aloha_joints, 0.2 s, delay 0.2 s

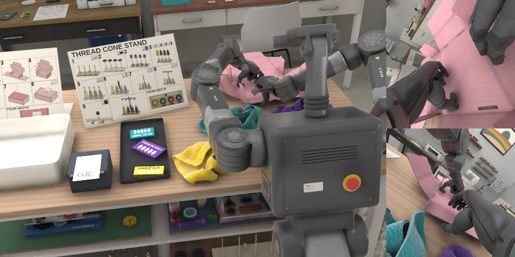R joints 131 15 -115 113 36 -72 114, 593 25 30, 43 10 -90, 89 6 44, 52, tips 15 13 125, 21 80 126, 4 81 126, -13 81 122, -27 83 109. L joints 114 10 -99 39 123 -56 -53, 749 38 0, 17 4 -98, -31 95 -1, 30, tips 16 -16 107, 16 -78 108, 6 -44 74, -10 -40 66, -22 -39 60. Torso joints 103. Base. Camera -812 390 856, 83 -5 -56, -10 -99 -5
[1.981, 0.177, -1.736, 0.686, 2.138, -0.984, -0.934, 0.31, 0.016, -0.016, 0.107, 0.016, -0.078, 0.108, 0.006, -0.044, 0.074, -0.010, -0.040, 0.066, -0.022, -0.039, 0.060, 2.280, 0.268, -2.010, 1.978, 0.636, -1.265, 1.984, 0.54, 0.015, 0.013, 0.125, 0.021, 0.080, 0.126, 0.004, 0.081, 0.126, -0.013, 0.081, 0.122, -0.027, 0.083, 0.109, 0.103, 0.000, 0.000, 0.000]

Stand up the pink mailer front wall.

[1.973, 0.171, -1.743, 0.678, 2.133, -0.988, -0.935, 0.32, 0.016, -0.016, 0.107, 0.016, -0.081, 0.109, 0.006, -0.044, 0.075, -0.010, -0.041, 0.066, -0.022, -0.039, 0.060, 2.304, 0.285, -1.990, 1.934, 0.671, -1.225, 1.925, 0.54, 0.015, 0.013, 0.125, 0.021, 0.081, 0.126, 0.004, 0.081, 0.126, -0.013, 0.081, 0.122, -0.027, 0.083, 0.109, 0.103, 0.000, 0.000, 0.000]
